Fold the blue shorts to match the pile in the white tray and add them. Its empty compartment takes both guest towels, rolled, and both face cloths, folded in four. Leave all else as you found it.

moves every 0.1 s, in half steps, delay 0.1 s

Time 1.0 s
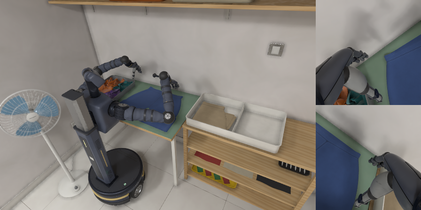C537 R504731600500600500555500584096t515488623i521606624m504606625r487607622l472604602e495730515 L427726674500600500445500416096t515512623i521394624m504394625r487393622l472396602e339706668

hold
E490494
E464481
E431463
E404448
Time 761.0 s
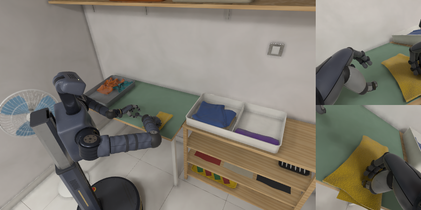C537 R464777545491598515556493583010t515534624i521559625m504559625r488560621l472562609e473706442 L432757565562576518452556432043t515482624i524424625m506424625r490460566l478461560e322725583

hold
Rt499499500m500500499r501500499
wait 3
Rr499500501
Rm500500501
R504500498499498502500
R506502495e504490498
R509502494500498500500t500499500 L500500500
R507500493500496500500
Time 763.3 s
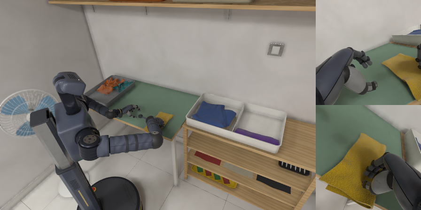C537 R470777541490598514550493586011t515534624i521559625m504560625r487560622l472562609e475703438 L432757565562576518452556432043t515482624i524424625m506424625r490460566l478461560e322725583

hold
hold
R504502495498498499500r500500499
R507502493m501500500
R507502490r501500500
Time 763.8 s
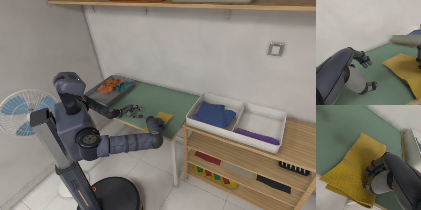C537 R470777540490599513549493587011t515534624i521559625m503560625r487560622l472562609e476703438 L432757565562576518452556432043t515482624i524424625m506424625r490460566l478461560e322725583

R504502491t499500501
R501502491
R501502491
R500502490t499498500
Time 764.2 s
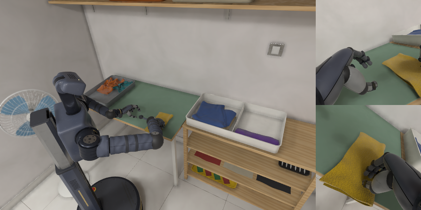C537 R471777539490599513549493587009t515536625i521559625m504560625r488561622l472562609e476703436 L432757565562576518452556432043t515482624i524424625m506424625r490460566l478461560e322725583

R497502488t499497500r499500500
R494502488t499496500
R493502490r499499500
Rt499496501m499498500
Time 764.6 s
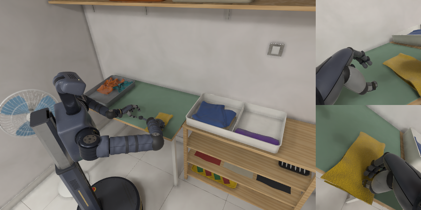C537 R471777537490599513549493587010t515536624i521559625m504561626r487561622l472562609e476703434 L432757565562576518452556432043t515482624i524424625m506424625r490460566l478461560e322725583

R496502495t500497501m499497499
hold
R498502499
hold
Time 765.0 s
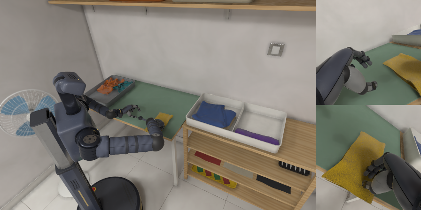C537 R470777536490599513549493587011t514534625i521559625m503559625r487560622l472562609e477703433 L432757565562576518452556432043t515482624i524424625m506424625r490460566l478461560e322725583

Rm501498500
R498500499t500494500i500504500m501503500r500504500l500504500 L500500497501500498500t500497500i500503500m500503500
R498494499503500500500t501484500i500512500m501513500r500512500l500510500 L500504490502498497500t500493499i499502500m500503499
R498486496506500499500t501480499i500513500m501517499r500513500l500511500 L501508478505498496500t500498500i500502500m500502500
R497480493508502499500t501482499m500516500l500509500e505496484 L500512466507498493500m500501500
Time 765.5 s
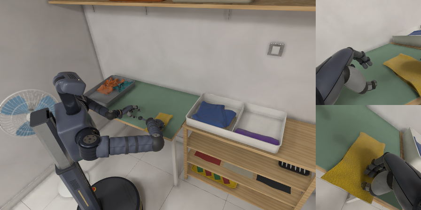C537 R470776536491599514549492587026t515525625i521566626m504566625r487567622l472569609e477703433 L432758564563575520453557433037t515478624i524426625m506426625r490460566l478461560e322726582

R497476490510504497500t500495499m500505500 L501516458510496490500e513544472
R498478489510504497500t500503501m499499501 L502518457510496490500e513548468
R495484486511504498500t499506501m500496501 L505518459510496490500e513548465
R496492482516502495500 L507522460510498490500
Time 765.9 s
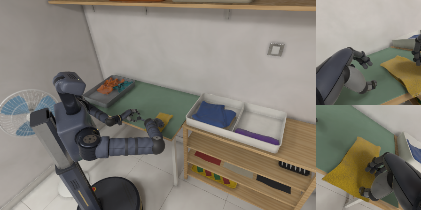C537 R469772534493597521551485585042t515517624i521573625m504575625r487573622l472575609e478703428 L432761555568569526459565436038t515479624i524427625m506427625r490460566l478461560e325736576

R494496478523500489500t500503500m500499500 L508520461511500491500
R491500471527498487500 L507522460511502491500
R489502465527498487500 L507524460511502491500
R488504462529500487500 L510526463511502491500
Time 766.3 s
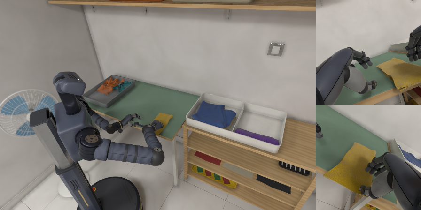C537 R468771528501592539549465580038t515521625i521573625m504573625r487573622l472575609e475716413 L434766546573560532464574443038t515479624i524427625m506427625r490460566l478461560e327746567

R488504462529500487500 L511526464511502491500
R490506463529498487500 L512524467511502491500
R492506470529498487500 L514524471510502493500
R494508478529498487500e442566451 L516522475510502493500
